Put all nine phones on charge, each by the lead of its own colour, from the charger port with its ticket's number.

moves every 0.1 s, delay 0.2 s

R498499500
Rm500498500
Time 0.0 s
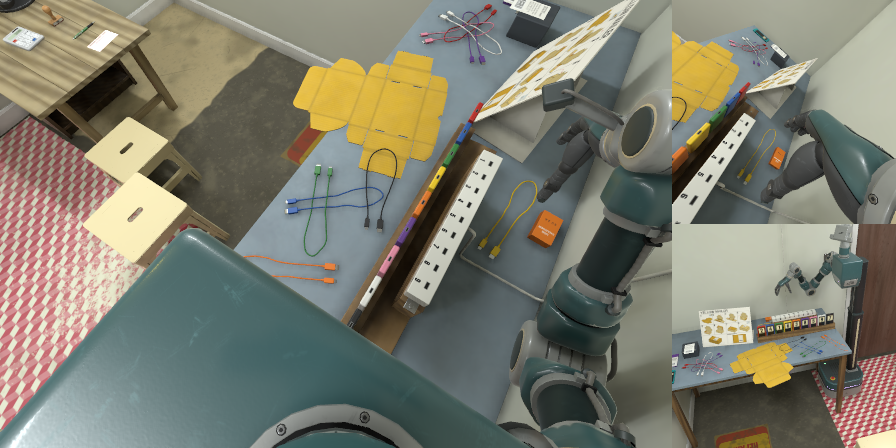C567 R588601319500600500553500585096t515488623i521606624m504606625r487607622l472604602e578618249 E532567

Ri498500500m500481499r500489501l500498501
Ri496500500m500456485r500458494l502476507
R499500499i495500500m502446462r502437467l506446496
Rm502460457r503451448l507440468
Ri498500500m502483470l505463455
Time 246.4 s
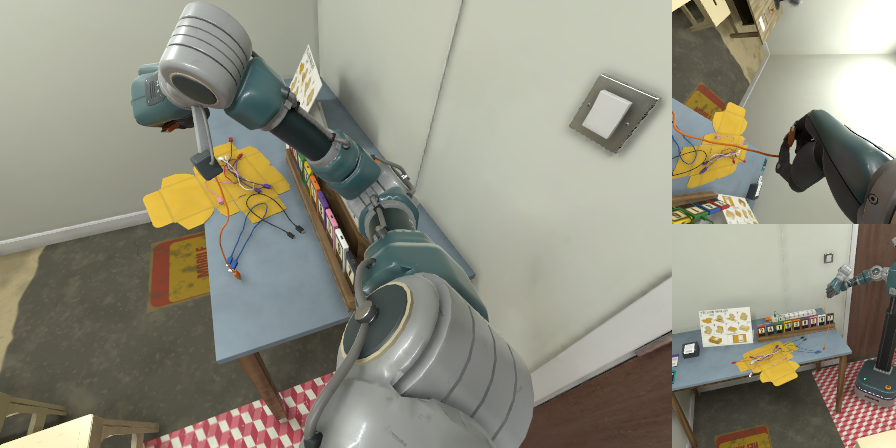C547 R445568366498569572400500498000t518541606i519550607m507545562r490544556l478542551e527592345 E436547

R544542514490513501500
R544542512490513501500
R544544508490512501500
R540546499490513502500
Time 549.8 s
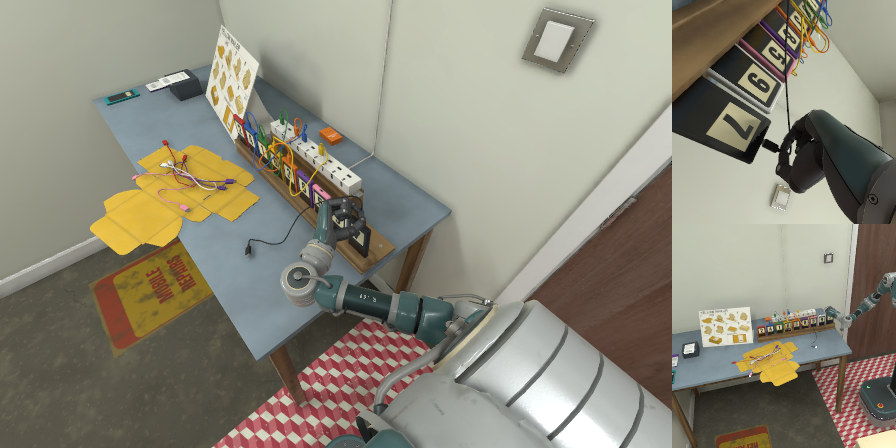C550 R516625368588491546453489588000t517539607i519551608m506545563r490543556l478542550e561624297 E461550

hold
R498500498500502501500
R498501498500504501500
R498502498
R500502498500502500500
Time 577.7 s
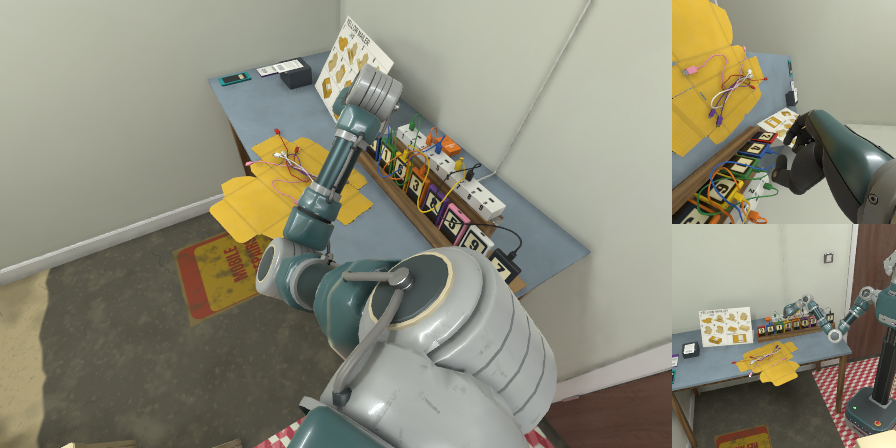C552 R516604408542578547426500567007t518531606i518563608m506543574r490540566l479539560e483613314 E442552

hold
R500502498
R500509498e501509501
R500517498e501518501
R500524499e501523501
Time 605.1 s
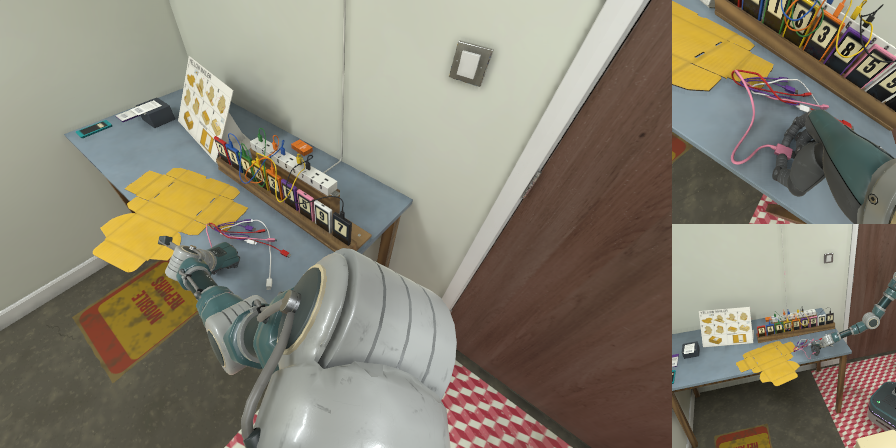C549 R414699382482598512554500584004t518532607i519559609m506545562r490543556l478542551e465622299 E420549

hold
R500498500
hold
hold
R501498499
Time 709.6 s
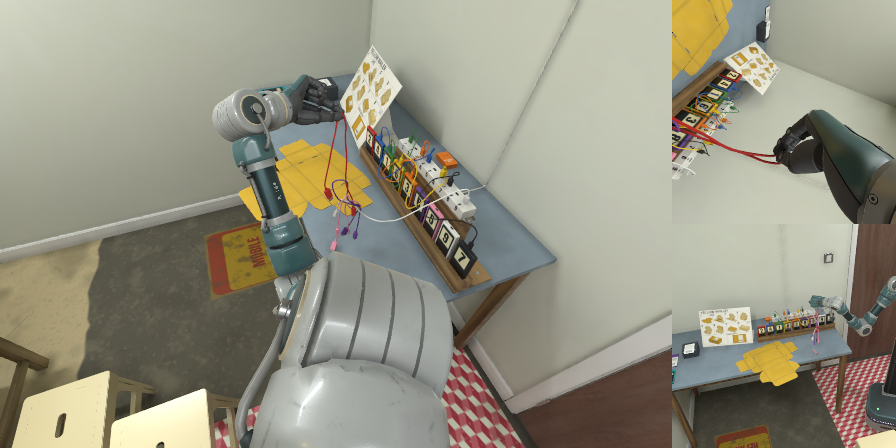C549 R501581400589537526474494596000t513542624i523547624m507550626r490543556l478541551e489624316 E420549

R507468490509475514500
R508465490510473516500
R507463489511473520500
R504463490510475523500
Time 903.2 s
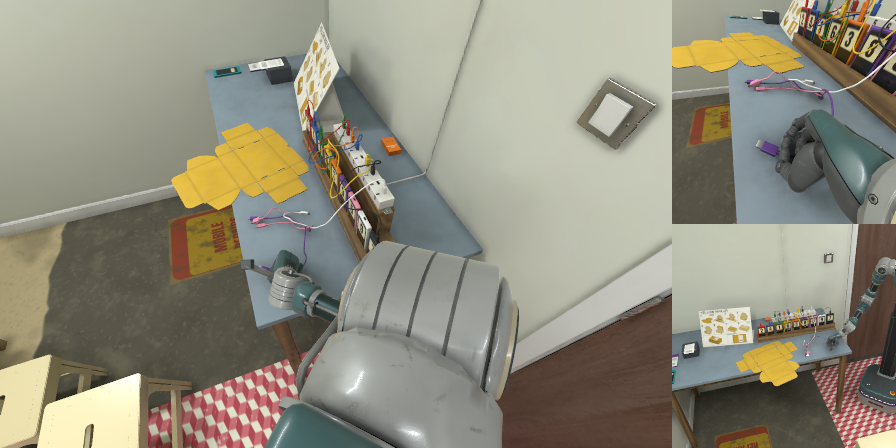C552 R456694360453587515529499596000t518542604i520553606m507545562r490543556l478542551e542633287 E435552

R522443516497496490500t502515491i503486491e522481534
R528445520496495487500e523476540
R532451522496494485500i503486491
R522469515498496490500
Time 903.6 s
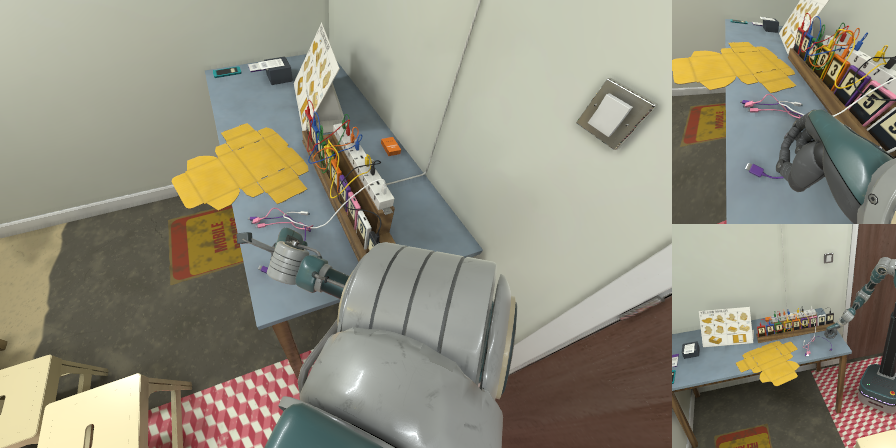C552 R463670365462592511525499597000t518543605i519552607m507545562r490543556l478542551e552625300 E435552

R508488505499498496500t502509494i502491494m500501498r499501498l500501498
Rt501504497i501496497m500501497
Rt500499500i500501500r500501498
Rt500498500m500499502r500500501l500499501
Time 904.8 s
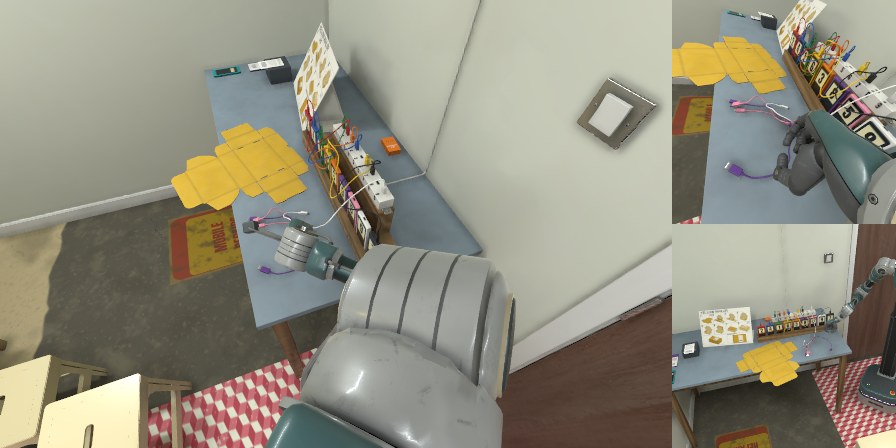C552 R469673360465593510526500597008t517531606i518563608m506545571r490541563l478540557e554626292 E435552

R490530496r500500502e486508492
R493519499t500501500i499499499l501500501e489505498
Rr500499501e495502501
hold
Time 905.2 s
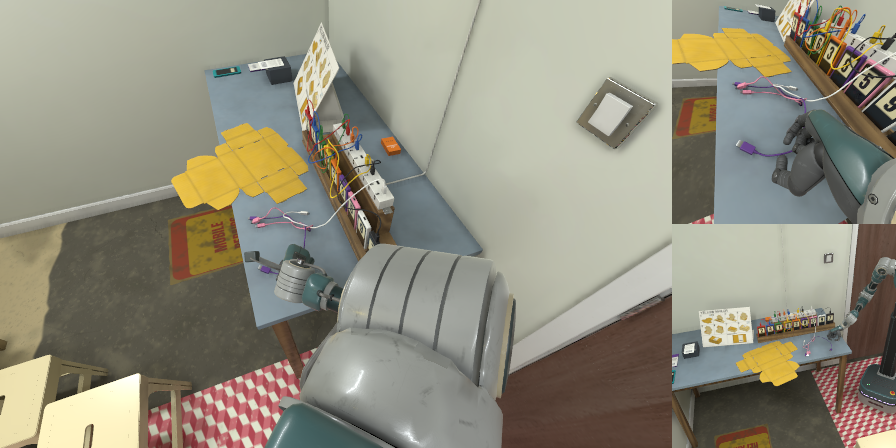C552 R465686356461591511528500596009t517530606i518564608m506544574r490541565l478539559e550630288 E435552

hold
R500499499
hold
R497501500
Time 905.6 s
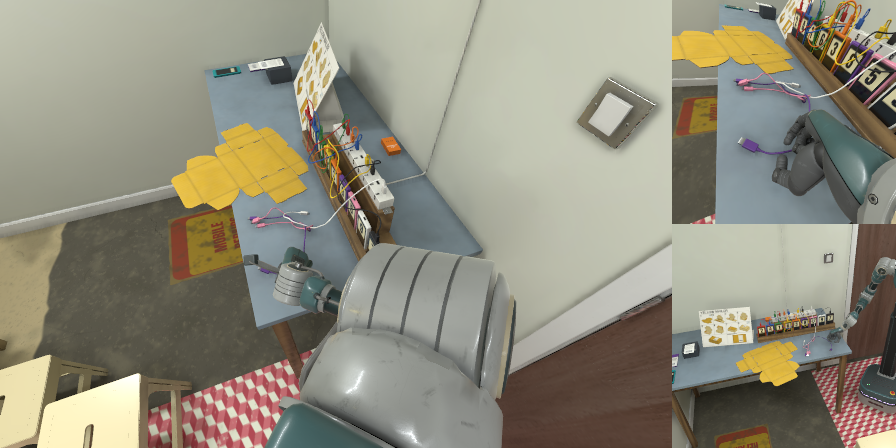C552 R464688356461591511528500596008t517531606i518563608m506544574r490540566l479539559e549630287 E435552

R490506503
R482512506501500499500
R479517507501500498500
R481519505
R489518503
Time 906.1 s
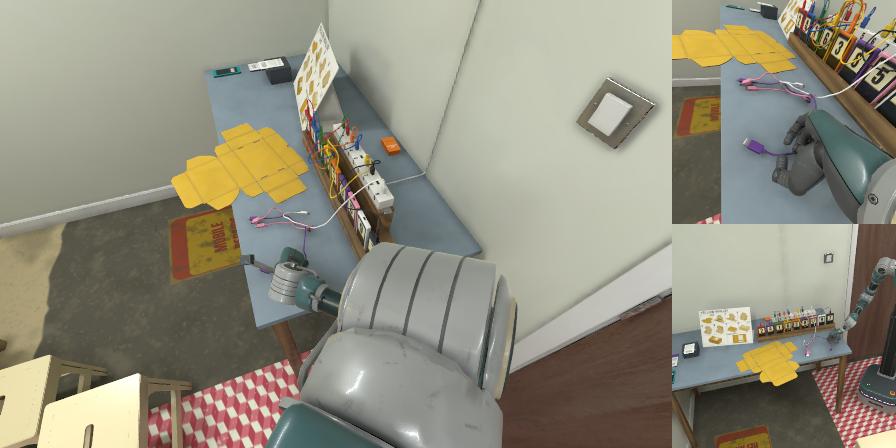C552 R459691358462592512528499596008t517531606i518563608m506544574r490540566l479539559e541632289 E435552

R497514500e493501504
R501507499
hold
Ri500500501
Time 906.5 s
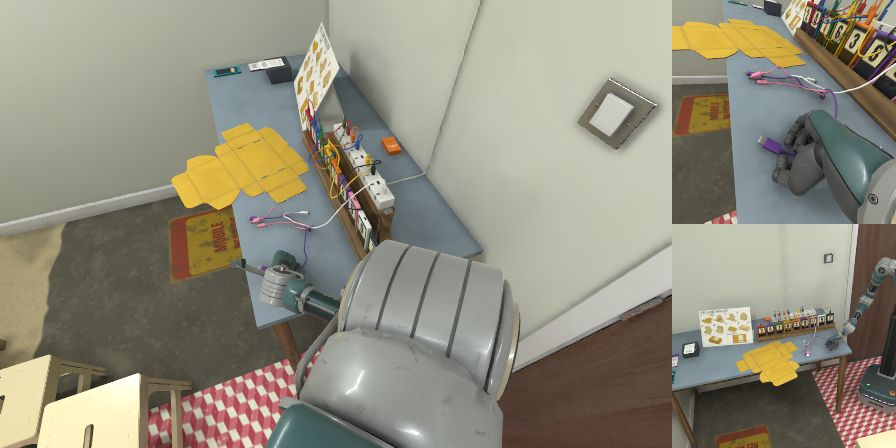C552 R455697360462592512528499596007t518531606i518563607m506544574r490540566l479539559e537633290 E435552

Rt499502501i500497501
Rt500504501i501496501
Ri501495501
Ri500495500
Rt499502500i500495500
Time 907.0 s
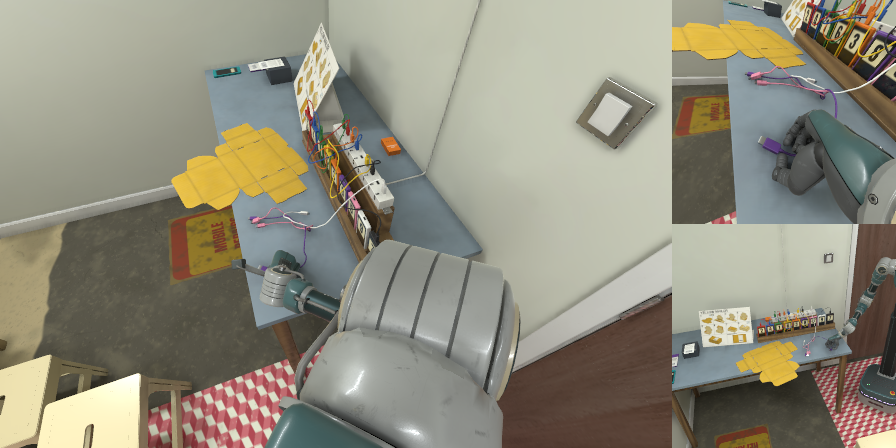C552 R455697360462592512528499596003t518534606i519560608m506544574r490540566l479539559e537633290 E435552

Rt499502500i500495500
Rt499502500i500496500
Rt499502501i500496501
Rt499503501i500496500
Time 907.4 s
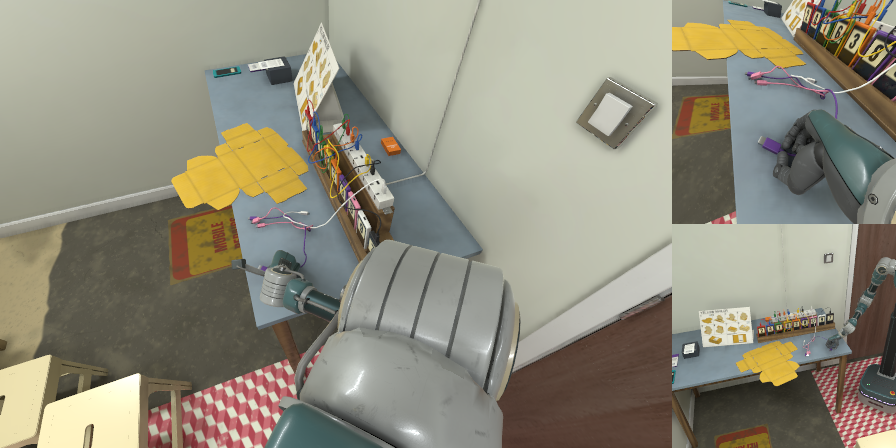C552 R455697360462592512528499596000t518536606i519554607m506544574r490540566l479539559e537633290 E435552

Ri500496500
Rt499499500i500499500
Rt500503498i501495498m500500499r500500499l500500499
Rt500505498i501494497m500500497r500500497l500500497
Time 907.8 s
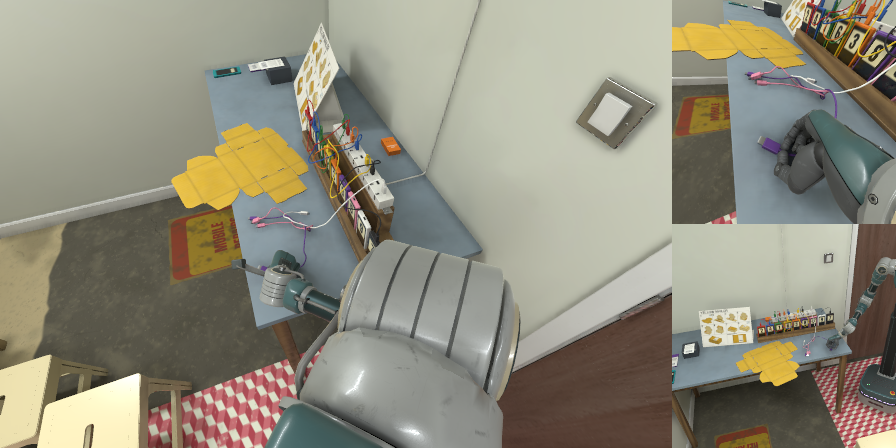C552 R455697360462592512528499596000t518537606i519553608m506544574r490540566l479539559e537633290 E435552

Rt500506498i501494497
Rt500507497m500500497r500500497l501500497
Ri501493496m500500497r500500497
Rm500500497l500501498
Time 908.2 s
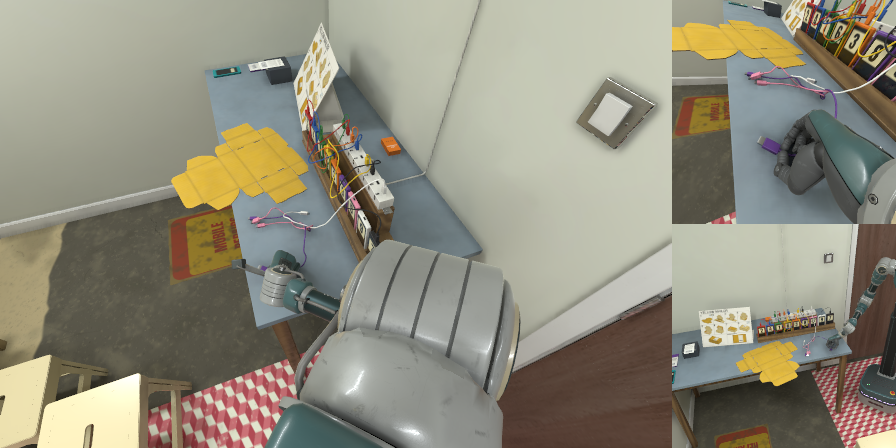C552 R455697360462592512528499596000t518537606i519552608m506544571r490540563l479539556e537633290 E435552

R501503498t501508496i502492495m500500497r500500497l500500498
R501500498
R501497498m500500497r500501497l500501498
R501493498
R501489499t500507497i501493496m500500497l500501498
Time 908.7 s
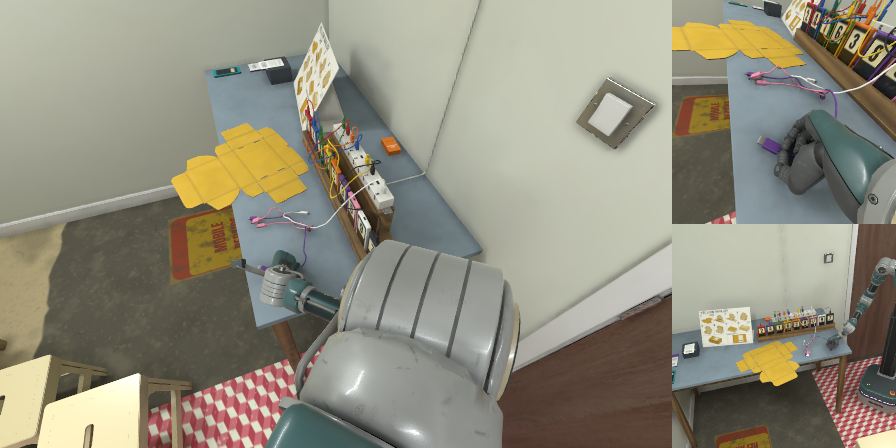C552 R455697360462592512528499596000t518537606i519552608m507544567r490540559l479540553e538633290 E435552

R501487499t500504498i501496497m500501498r500501499
R501485499i501496498r500502499l500501499
R500484499
R500485499m500500501l500500501
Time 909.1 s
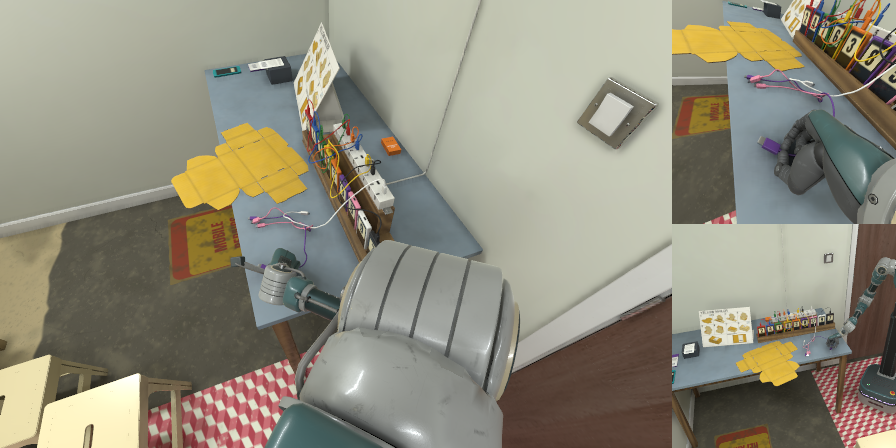C552 R456693359463592512528499596000t518537606i519552608m507544564r490541557l478541551e539633290 E435552

R500491499t500503499i500497498
Rt500504499i501496498l501500500
Rt500505498i501495497m500500499
Rt500506498i501494497l500500499
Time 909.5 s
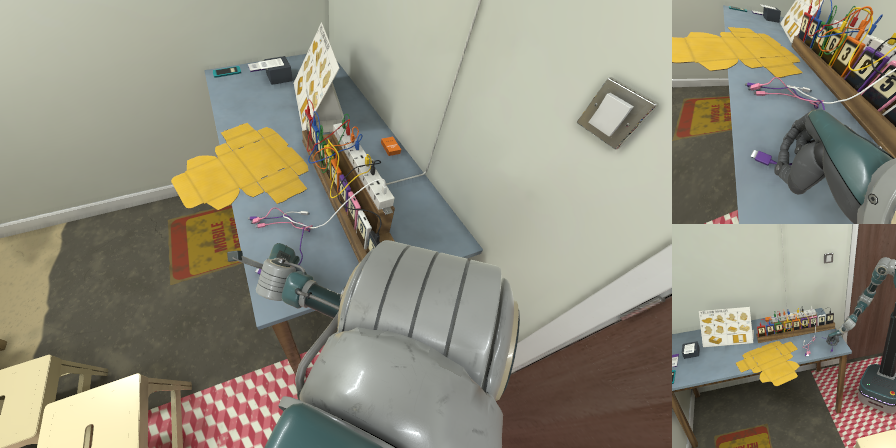C552 R456688359462592512528499596000t518539605i519550607m507545564r490542557l478541552e540633290 E435552

Rt501507497i501493496r499501499
Rt501508496
R499498501500500498500
R495493509498499494500t501503498i501499497m500500502r500498502l501500501
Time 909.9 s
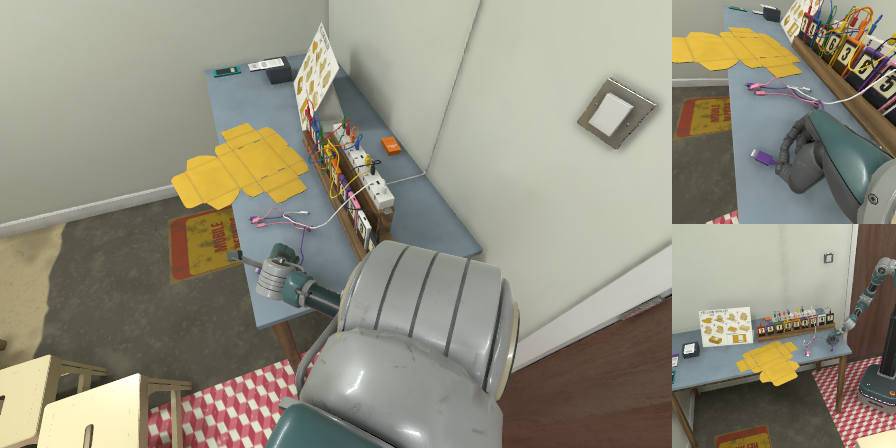C552 R456688359462592512528499596000t517539606i519550608m507545563r490543556l478541551e540633290 E435552

R490487520496498489500t500496500i499508499m500499504r500499504l501499503
R485482533495497484500t500491502i498513500m500499509r500498509l500499505
R482481541495495481500t500491503m500499509l500499504e458488548
R478483550495494480500t500495501m500498504e451481551
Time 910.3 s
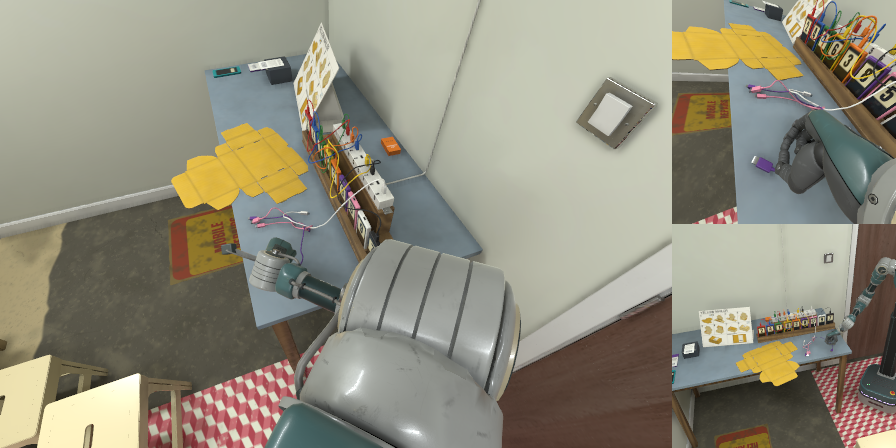C552 R453685365473596508527499596000t518538605i519555607m507544566r490542559l478541553e531632300 E435552

R477487554496492482500m500500502r500500502l500500502
R477489555497491485500t500500499
R480491550498490489500l501500502
R484495544499490493500
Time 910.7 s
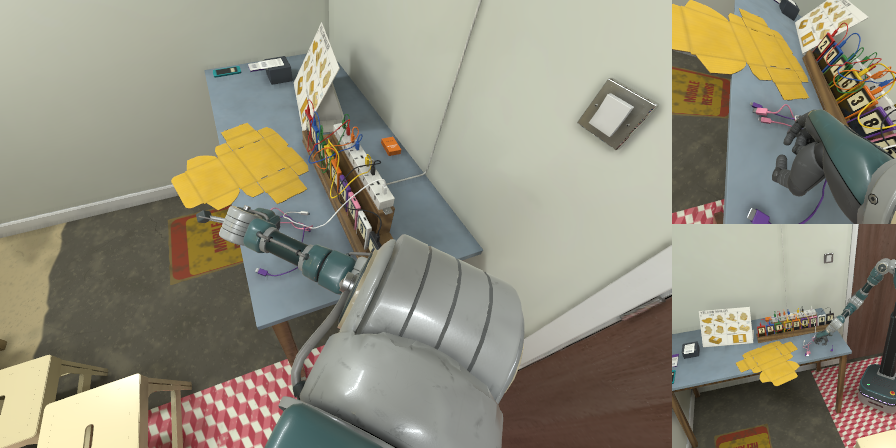C552 R445679386499600500517500599007t517531607i518563608m507543573r490541565l478540557e511623318 E435552

R489503534500491496500
R495513519501493499500l500499501
R500518507
R502513500
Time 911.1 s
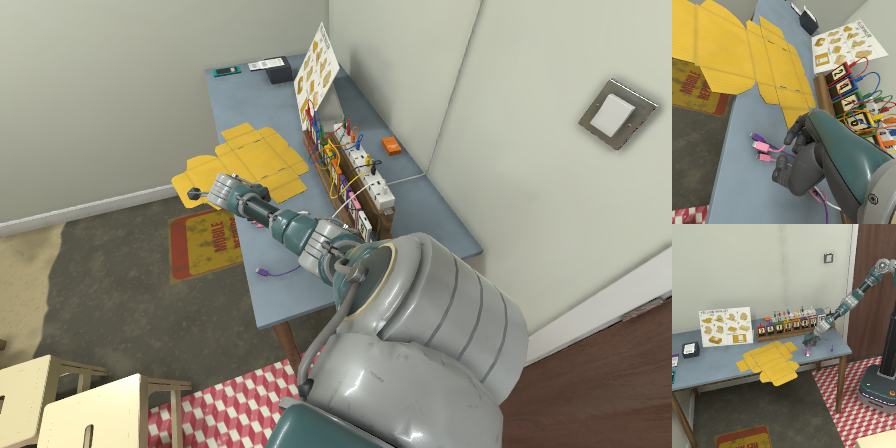C552 R440678402509600498506501600007t517531606i518564608m507543574r490541566l479540558e499615325 E435552

hold
R500500498
hold
hold
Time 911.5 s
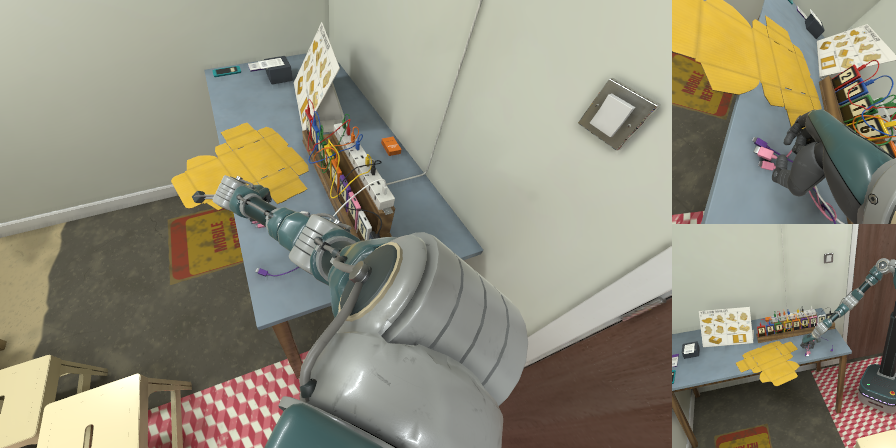C552 R439684404509600499502500600007t517531606i518564608m507543574r490541566l478539559e496614325 E435552

hold
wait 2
R501498497
hold
hold
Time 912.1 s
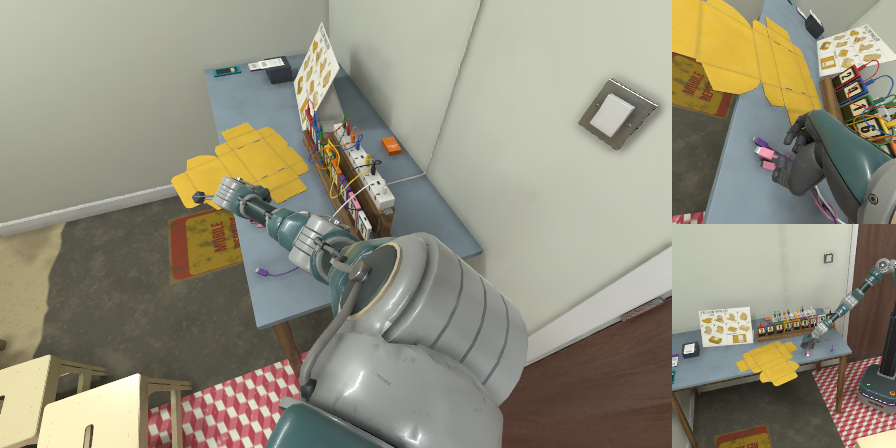C552 R439684404508600500502500600007t517531606i518564608m507543574r490541566l478539559e496614325 E435552

R501499499
R501500499
R505506499500500499500
R511514498500500498500
R512519498
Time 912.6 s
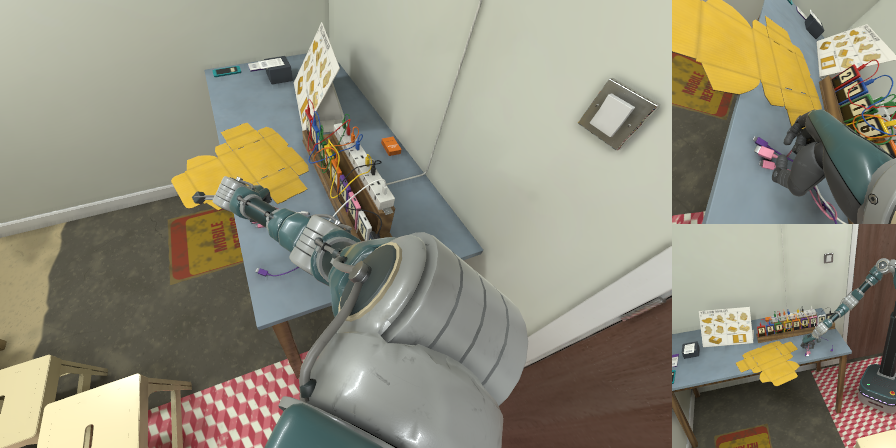C552 R440684404508600500502500600007t517531606i518564608m507543574r490541566l478539559e496614325 E435552

R508519498501500499500
R503512498
hold
R500499499
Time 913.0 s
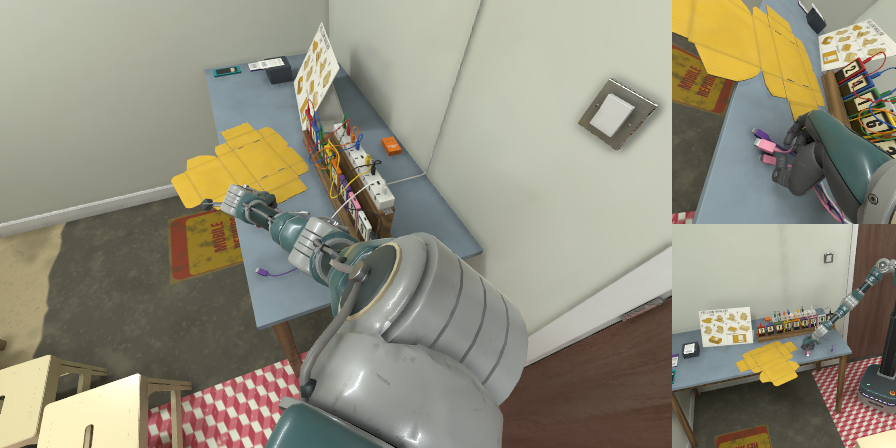C552 R443692404511599500503500600007t517531606i518564608m507543574r490541566l478539559e495614324 E435552

hold
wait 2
Rt500503500i500497500
Rt500505500i501495500
hold
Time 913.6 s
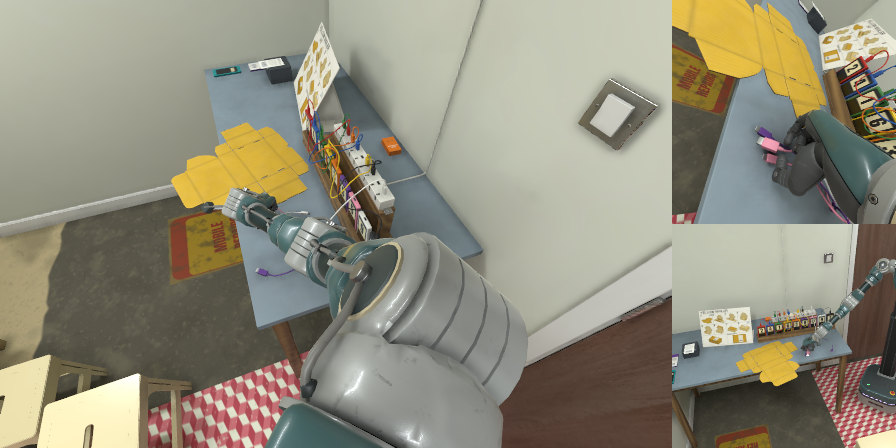C552 R443693404511599500503500600006t518532606i518563608m507543574r490541566l478539559e494614324 E435552

Ri501495500
Ri500495500
Rt500501500i500495500
Rt500502500i500495500
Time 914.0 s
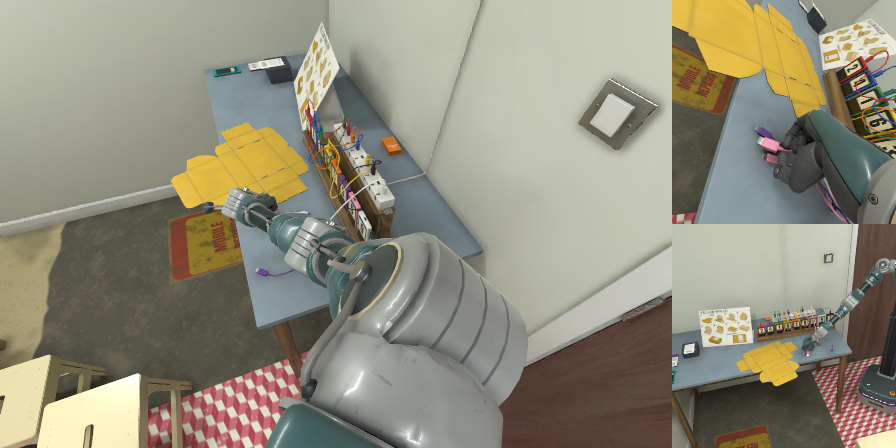C552 R443693404511599500503500600000t517536607i519556608m507543574r490541566l478539559e494614324 E435552

Rt500503500i501495500
Rt500503500i500500499
Rt500502498i500497498
Rt500505497i501494497m500500498r500500498l501500499
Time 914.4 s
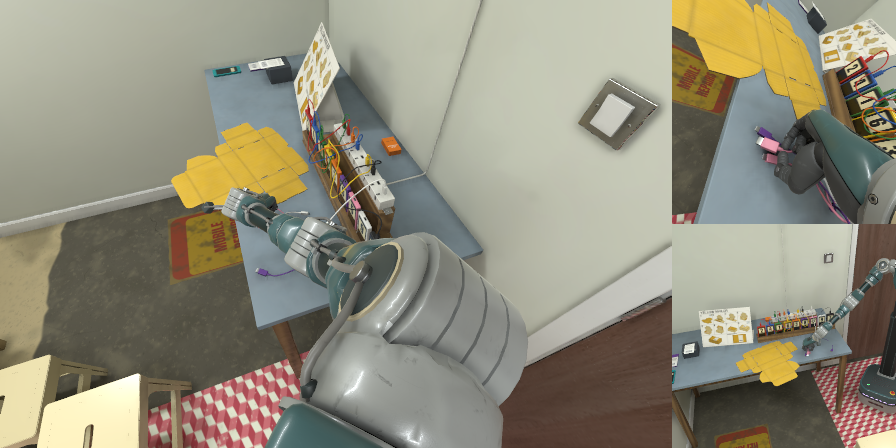C552 R443692404511599500503500600000t518537607i519553609m507543574r490541566l478539559e494614324 E435552

Rt501507495i502491495m500500497r500500497l501501497
Rt501508495m500500497
Ri501492495m500500497r500500497l501501497
Rm500500497r500500497
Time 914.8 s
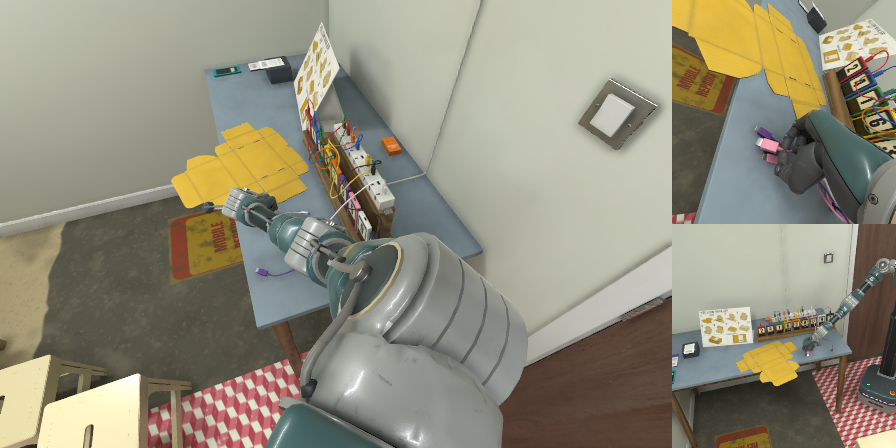C552 R443693404511599500503500600000t518538606i520552608m507543571r490541563l479540557e494614324 E435552

Rm500500497l500500498
Rm500500497r500500497l500500498
Rt501508496m500500497l500500498
R501495498m500500497r500501497l500501498
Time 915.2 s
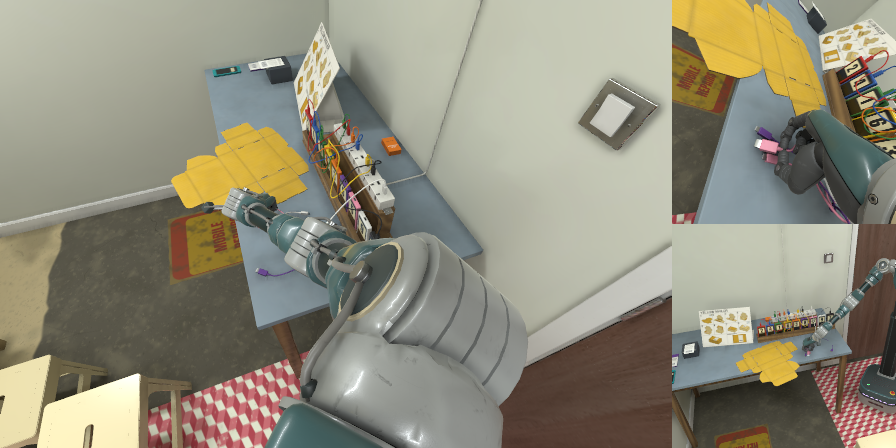C552 R443693404511599500503500600000t518538606i522552607m507543567r490540560l479540554e494614324 E435552

R502490498l500501498
R504486499m500501498r500501498
R506483498
R506480498
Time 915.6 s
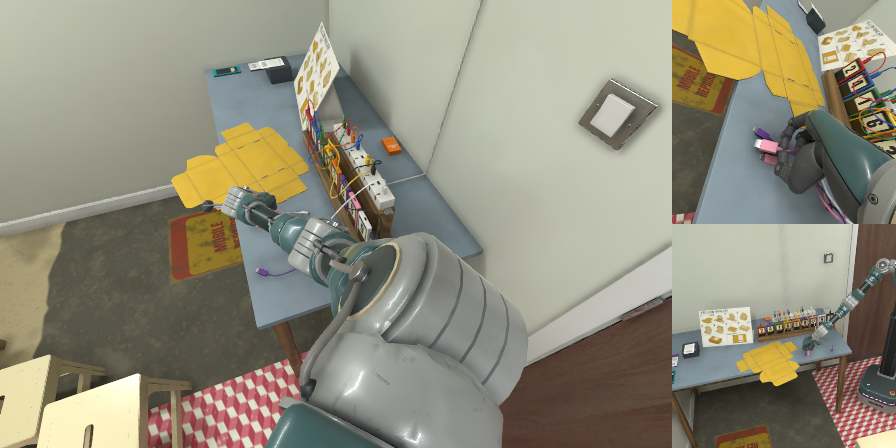C552 R444690404511599500502499600000t518538606i522552608m507543564r490541557l478541552e496615324 E435552

R506480498m500501499r500501499
R504486499
hold
hold
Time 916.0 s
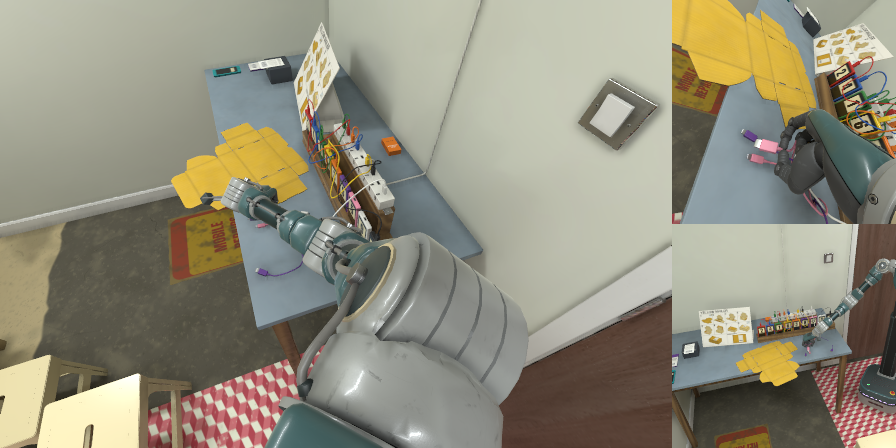C552 R446683404511599500503499600000t518538606i522552608m507545563r490542556l478541551e502616325 E435552

hold
R507490502500500499500t501513493i500488492m500500501
R516481506500499497500t502516491i501485490
R525471510500499494500t502516490
R531465512500499492500t502516490i503486490r499501500
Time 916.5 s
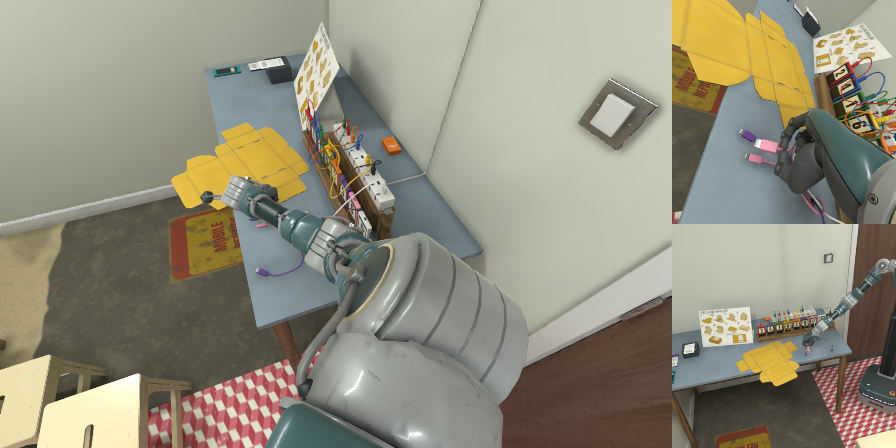C552 R448680405512599500502499600000t518539606i520551607m507545563r490542556l478541551e506616326 E435552

R536457516501498491500t501512493i502489493m500500499r499501499l500501499e526486518
R541454517501498490500t500508496i501493496
R543452518501498490500
R543453519500498490500t500510494i501491494
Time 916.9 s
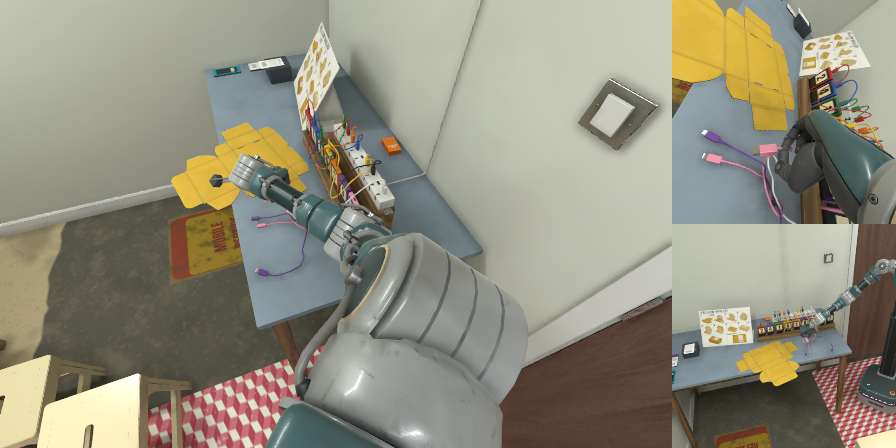C552 R461665411523597502500498600000t519539606i520550607m507545563r489543556l478542551e517611332 E435552

R545455519501498488500t501509495i500492495
R546458520502498486500t501507496i499493496
R549464520502497485500t502507497
R550469521502496483500i501493496
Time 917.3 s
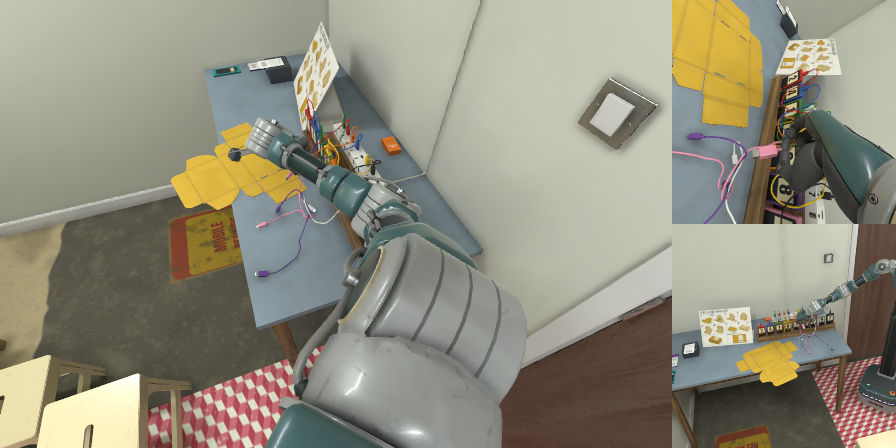C552 R477648419536593504497497600000t516540605i520549607m507545562r489543555l478542550e525604337 E435552

R552475522504496480500
R552479522505495478500
R548480519506495477500t503508496i501492495
R543480517507494477500i502493496
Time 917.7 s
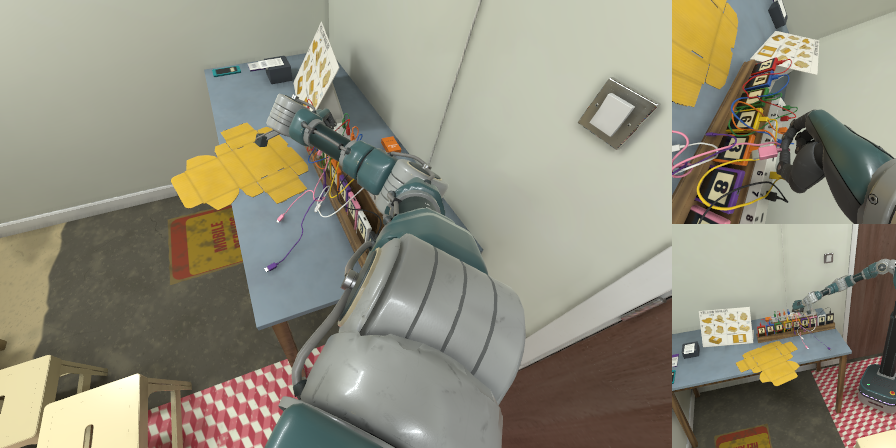C552 R501633430560579511490494599000t516540606i520549607m507545562r489543555l478542550e536593343 E435552

R535485513507494478500
R529493509506494480500
R521505506505496486500
R514513503503498492500
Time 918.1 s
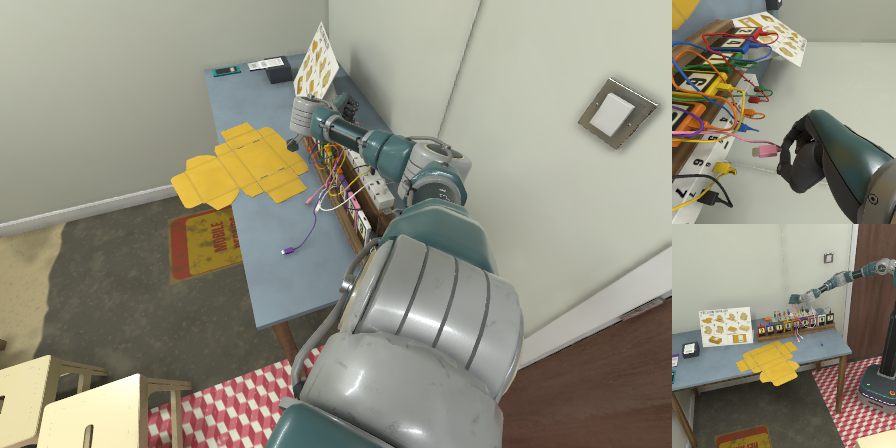C552 R518626438580555523479490597000t516540606i519549607m507545562r489543555l478542550e543587344 E435552

R507512500502499496500
hold
hold
R501499498500500501500
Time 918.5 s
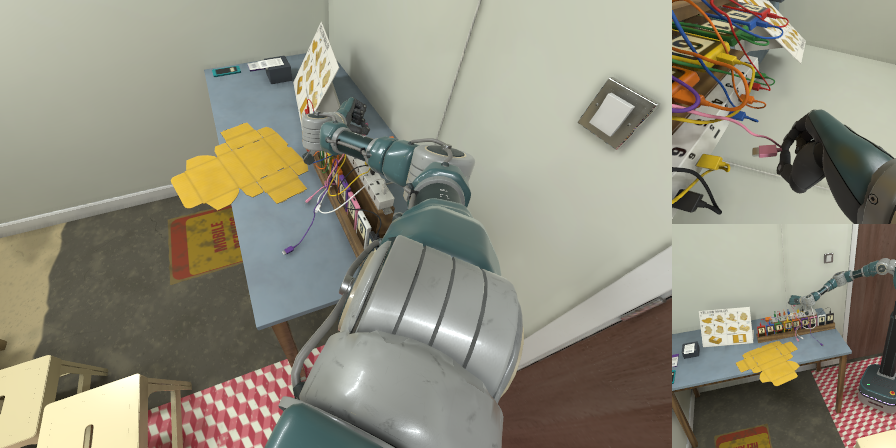C552 R523629440585545527475488596000t516540606i519549607m507545562r489543555l478542550e543588343 E435552

R501499498
hold
hold
hold
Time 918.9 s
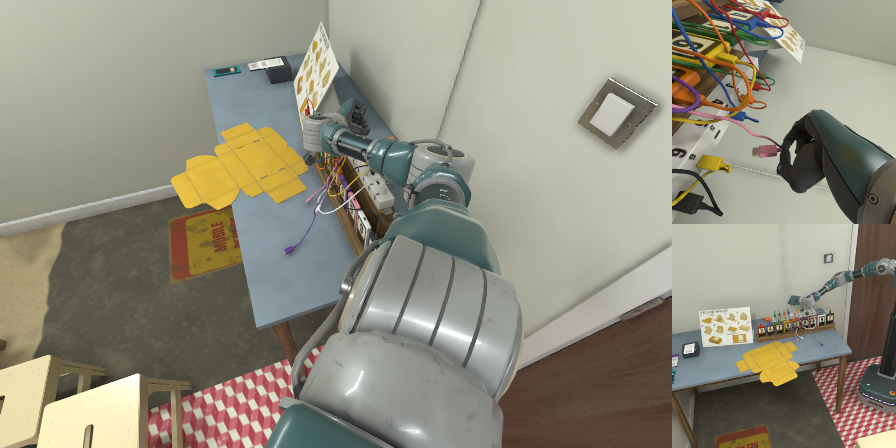C552 R523629440585545528475488596000t516540606i519549607m507545562r489543555l478542550e543588343 E435552

hold
R500505499500496500500e501499500
R499513499500492500500e505498499
R499519499501489500500
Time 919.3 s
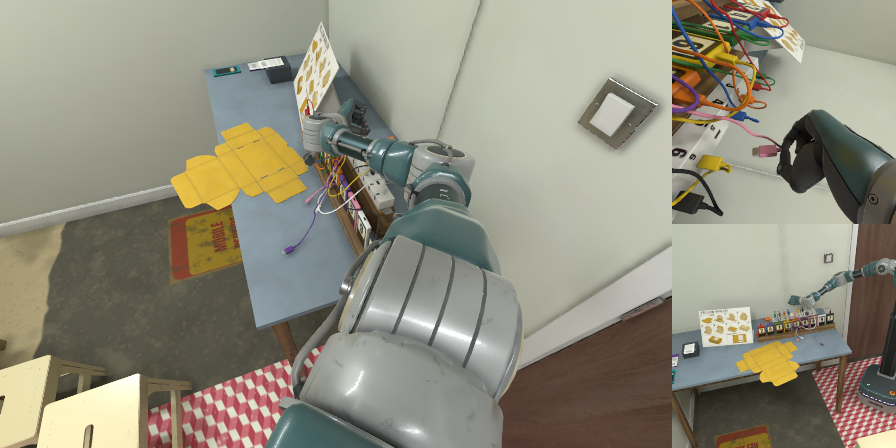C552 R523630440585545528475488596000t516540606i520549607m507545562r489543555l478542550e544588343 E435552

R499520500501489501500
R500517500500490501500
R500513499500492500500
R500506499501495500500
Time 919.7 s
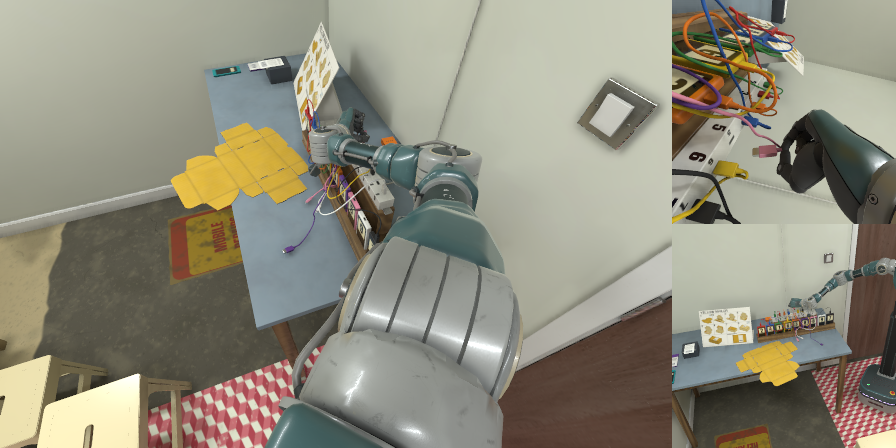C552 R522638441580545541461487591000t516540606i520549607m507545562r489543555l478542550e547588342 E435552

hold
hold
hold
hold
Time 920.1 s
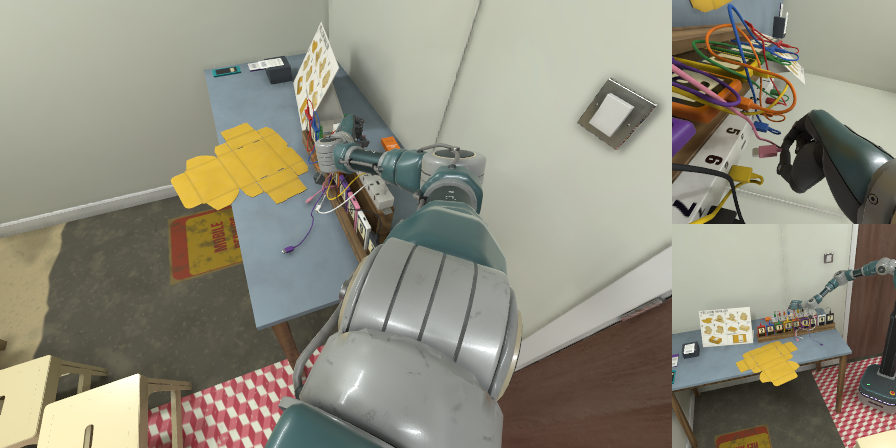C552 R522640442577545546455487589000t516540606i520549607m507545562r489543555l478542550e548588341 E435552

hold
hold
hold
R501499497506496502500
R501500496512492503500
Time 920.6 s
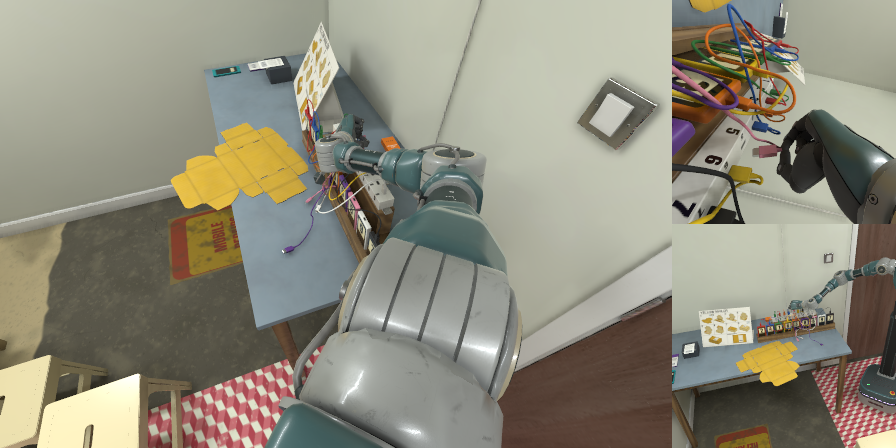C552 R522640442577545545455487589000t516540606i520549607m507545562r489543555l478542550e548588341 E435552

R502501495516490504500
R501501496516490504500
R501504496513492504500i502492495
R501506497509494502500i502493496
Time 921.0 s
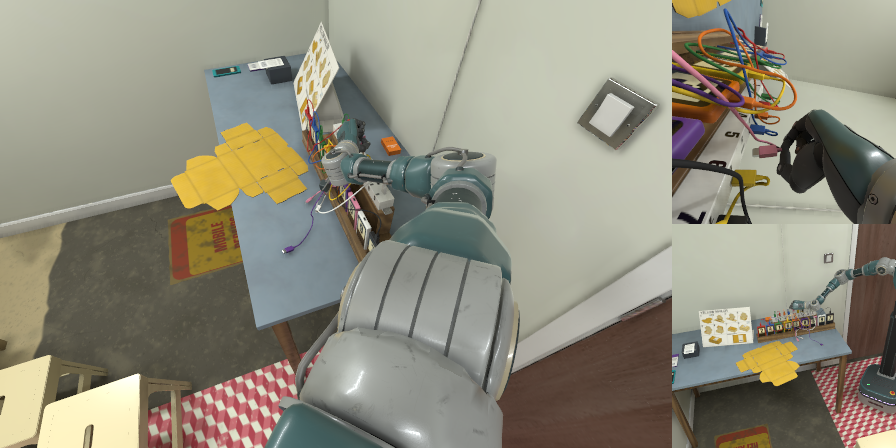C552 R521641441568538563446468578000t516540606i520549607m507545562r489543555l478542550e553588339 E435552

R501505498505497501500
hold
hold
hold
